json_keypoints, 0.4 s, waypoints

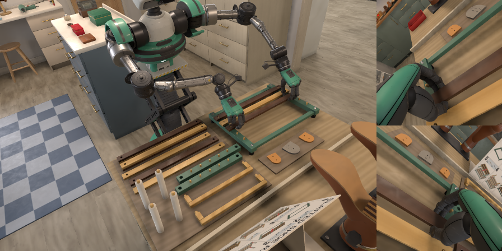R 573 80 63, 0 0 -100, 100 0 0, 23, tips 16 28 124, 24 66 126, 6 66 125, -10 43 56, -22 42 51. L 571 416 63, 0 1 -100, -100 0 0, 23, tips 15 -28 124, 24 -66 125, 6 -66 125, -10 -43 56, -22 -41 51. Base. Camera 1264 -509 839, -68 34 -65, 52 85 -11
{"right": {"points": [573.1, 79.5, 183.2, 551.3, 79.8, 63.2, 594.6, 79.9, 63.2], "thumb": [15.6, 28.1, 124.4], "index": [23.8, 66.3, 125.6], "middle": [6.5, 66.5, 125.5], "ring": [-9.9, 42.9, 55.7], "little": [-22.0, 42.1, 50.8]}, "left": {"points": [571.8, 415.7, 182.9, 549.8, 416.5, 62.9, 593.1, 416.5, 62.8], "thumb": [14.7, -27.9, 123.7], "index": [23.5, -66.2, 124.9], "middle": [6.2, -66.3, 125.1], "ring": [-9.9, -43.1, 55.6], "little": [-21.8, -41.4, 51.1]}, "base": [0.0, 0.0, 0.000]}

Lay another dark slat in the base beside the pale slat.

{"right": {"points": [574.8, 79.6, 182.7, 550.1, 79.9, 62.7, 599.2, 80.0, 62.7], "thumb": [15.4, 25.0, 124.7], "index": [23.8, 69.8, 125.8], "middle": [6.5, 70.0, 125.7], "ring": [-10.0, 43.2, 55.6], "little": [-21.3, 41.2, 51.3]}, "left": {"points": [572.2, 415.7, 183.0, 547.6, 416.5, 63.1, 596.2, 416.5, 62.9], "thumb": [14.6, -26.0, 123.8], "index": [23.4, -68.5, 125.1], "middle": [6.2, -70.0, 125.3], "ring": [-10.0, -43.4, 55.5], "little": [-21.4, -41.4, 51.0]}, "base": [0.0, 0.2, 0.000]}
